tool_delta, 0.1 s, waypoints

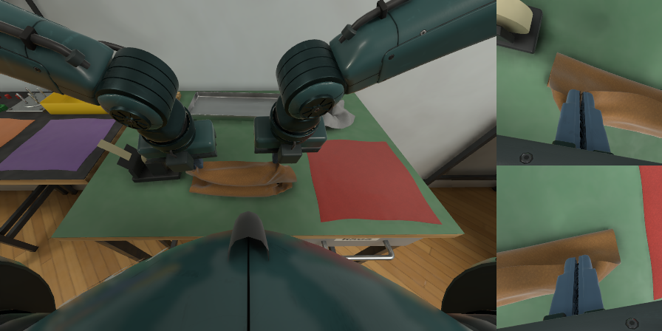R 66 286 264, 0 94 34, 100 -1 2, 2. L -111 288 249, 0 94 35, 99 -4 11, 2. Base. Head 0 50. Camera 1226, 0 77 64, 100 0 0

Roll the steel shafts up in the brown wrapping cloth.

R500500500500500500501 L501500500500500500502 B433500501 E501500
